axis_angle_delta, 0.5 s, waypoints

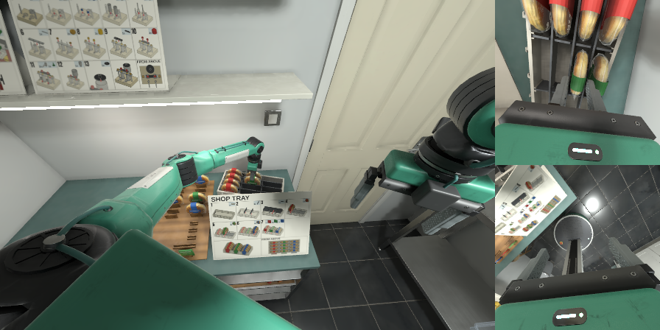R 403 -132 524, 0 0 -100, 0 -100 0, 110. L 730 298 113, -2 2 -100, 97 25 -2, 32. Base. Head 26 43. Camera 132 37 809, 65 32 -68, 44 -90 0

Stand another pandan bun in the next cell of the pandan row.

right position: 0.0 0.0 0.0; rotation: -0.81 -0.59 0.01 0.1
left position: -5.3 5.0 6.5; rotation: -0.11 -0.12 0.99 3.6
base: 0.0 0.0 0.0
head: -0.1 0.0
